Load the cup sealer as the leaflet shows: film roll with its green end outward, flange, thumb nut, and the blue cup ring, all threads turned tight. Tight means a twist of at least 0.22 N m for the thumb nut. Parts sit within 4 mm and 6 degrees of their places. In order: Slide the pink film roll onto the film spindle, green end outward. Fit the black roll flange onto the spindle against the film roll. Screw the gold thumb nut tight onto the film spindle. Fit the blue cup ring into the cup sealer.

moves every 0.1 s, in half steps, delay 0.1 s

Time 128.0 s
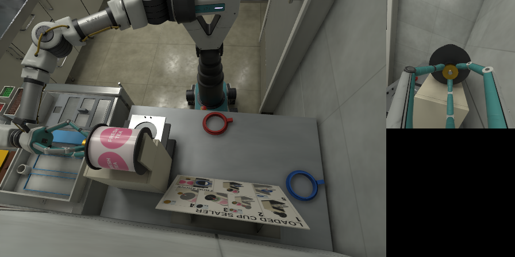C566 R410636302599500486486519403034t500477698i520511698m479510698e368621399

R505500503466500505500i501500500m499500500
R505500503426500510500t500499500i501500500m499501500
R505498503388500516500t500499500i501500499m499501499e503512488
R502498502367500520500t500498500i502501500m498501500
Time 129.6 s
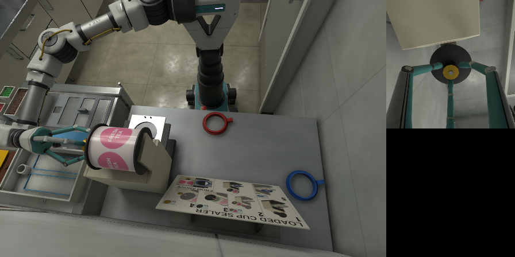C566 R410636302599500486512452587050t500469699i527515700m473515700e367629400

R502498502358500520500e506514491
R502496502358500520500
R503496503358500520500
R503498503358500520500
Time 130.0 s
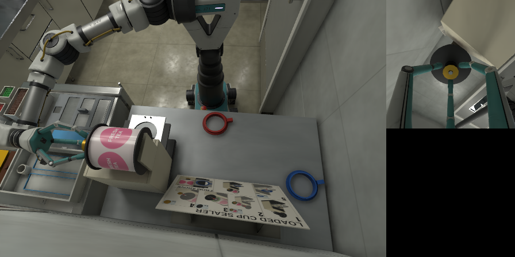C566 R410636302599500486513533593050t500469699i527515700m473515700e368631400

R503498503359500518500e506518491
R502496502358500520500
R502496502358500520500
R502496502358500520500
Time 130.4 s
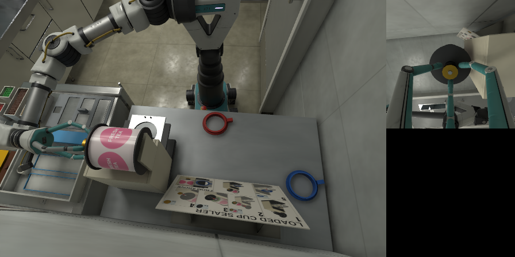C566 R410636302599500486507587548050t500469699i527515700m473515700e368633400

R503498503358500520500e506516489
R503498505358500520500
R503496505358500520500t500505500i495497500m505497500
R501496504358500520500t500511500i490495500m509495500
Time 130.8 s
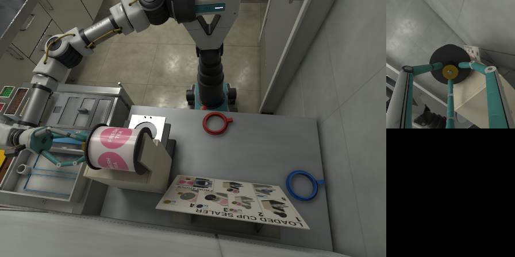C566 R410636303599500486494591459047t500470699i526515700m474515700e368636400

R502496502384498516500t500506499i491495498m508495498e509514488
R503498503t500514495i481489493m519489493
R503498503496500501500t500524491i470482487m531483487
R503498503561500491500t500526491i467481486m533482486
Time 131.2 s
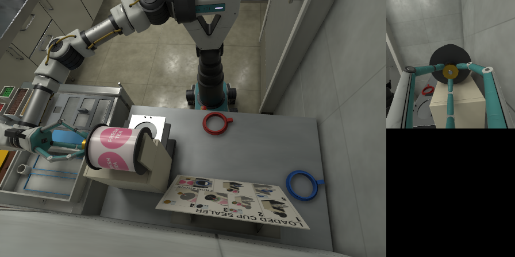C566 R410636302599500486489561422034t500476698i521511699m480511699e369637399

R501498504608500485500i468483486
R502498502631500482500i466484486m531480486
R502498502637500481500e501486494
R502498502639500481500i466485486m530479486
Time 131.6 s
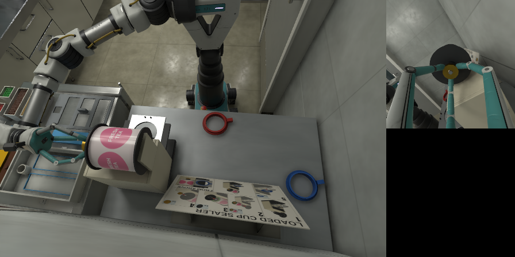C566 R410636302599500486496594467034t500477698i521510699m481512699e368636399

R502498502639500481500
R502498502639500481500
R501498504639500481500
R501498504642500480500e501488494
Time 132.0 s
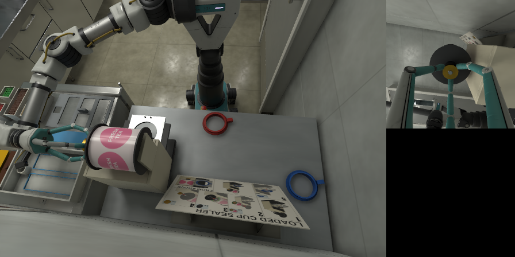C566 R410636302599500486506589546034t500477698i520511699m480511699e368633399

R501498504642500480500
R502496502641500482500
R502496502639500481500
R502496502639500481500
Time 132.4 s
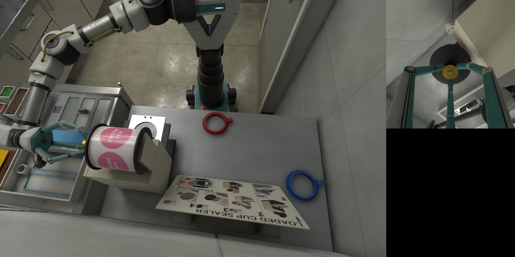C566 R410636302599500486513516598034t500477698i520511699m480511699e368631399

R502496502639500481500e504488493
R502496502639500481500
R502496502639500481500
R502496502641500482500
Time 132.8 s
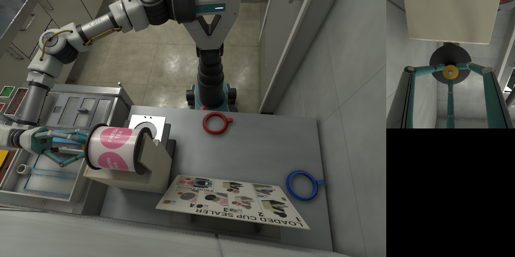C566 R410636302599500486511439578034t500477698i520511699m480512699e368629400

R502496502642502480500e501488494
R502496502641502482500
R502498502639500481500t500524492i466485486m531479485
R502498502639500481500
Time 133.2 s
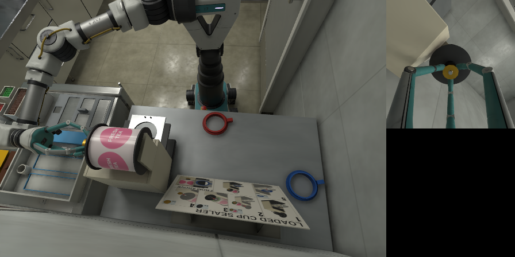C566 R410636303599500486503402518034t500477698i520511699m480512699e367627400

R502498502640500479500e504488491
R502498502639500481500
R502498500639500481500
R502498500641500482500
